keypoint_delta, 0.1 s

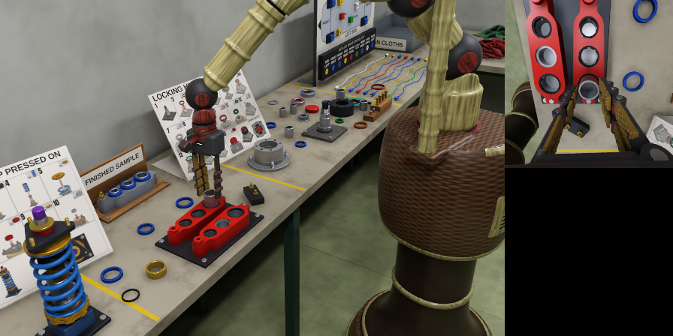R -151 706 1183, -1 100 -1, -84 0 54, 38. Base. Camera 799, -2 48 88, 100 5 0

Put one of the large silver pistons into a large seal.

R500502501496500511504500487 B500500500
